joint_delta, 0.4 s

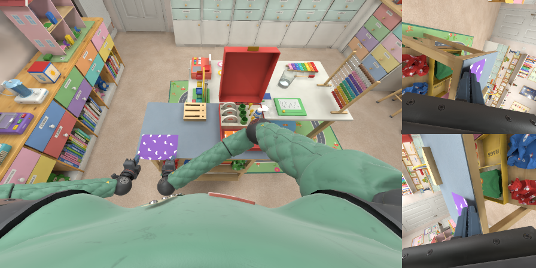R joints 48 5 -123 100 -14 -102 31, 451 168 783, 87 0 -50, -50 0 -87, 2. L joints 15 67 -86 116 -50 -59 29, 452 380 784, 87 -1 -50, 50 0 87, 2. Torso joints 910. Base. Head 0 60. Camera 126 7 1652, 49 0 -87, 0 -100 0

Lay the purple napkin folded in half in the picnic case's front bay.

R514505510523514493488501 L510516506526532507477498 B500500500
